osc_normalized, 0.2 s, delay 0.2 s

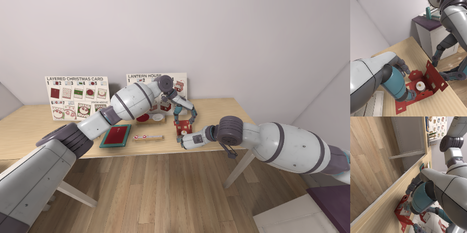R 610 -97 71, 68 3 -74, -18 97 -12, 24, tips 21 35 153, 29 81 155, 5 80 154. L 732 -85 93, -15 1 -99, -7 100 2, 59, tips 21 -19 153, 29 -98 155, 6 -98 154. Base. Head -3 41. Camera 227 -4 575, 75 -4 -66, -5 -100 0

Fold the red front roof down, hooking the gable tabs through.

[0.093, 0.004, 0.025, -0.052, -0.001, 0.047, 0.59, 0.000, 0.000, 0.000, 0.000, 0.000, 0.000, 0.000, 0.000, 0.000, -0.002, 0.000, 0.003, 0.000, 0.000, 0.000, 0.01, 0.000, 0.000, 0.000, 0.006, -0.006, 0.001, 0.000, 0.000, 0.000, 0.000, 0.000, 0.000, 0.000, 0.000]
